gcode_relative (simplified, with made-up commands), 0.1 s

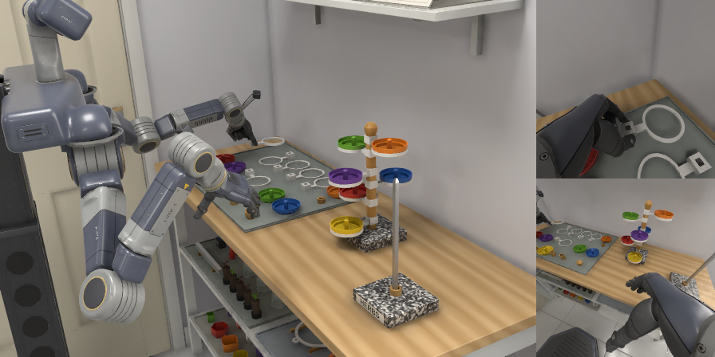R 322 -291 1072, -13 47 -87, 99 12 -9, 96, tips 15 -12 123, 21 106 124, 4 106 125, -13 107 122, -28 104 102. L 680 526 929, 47 2 -88, 4 -100 0, 9, tips 15 -29 124, 15 -62 126, 7 -44 67, -10 -40 59, -21 -40 54. Base. Camera -6 -1479 1631, 32 87 -37, 93 -37 -7

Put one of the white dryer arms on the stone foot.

T2 G91 G1 X-4.8 Y-21.1 Z11.1 A0.0 B0.0 C-2.7 S0.0
T2 M100 (middle) 0.0 -0.1 -0.9
T2 M100 (little) -0.3 -0.8 -1.1
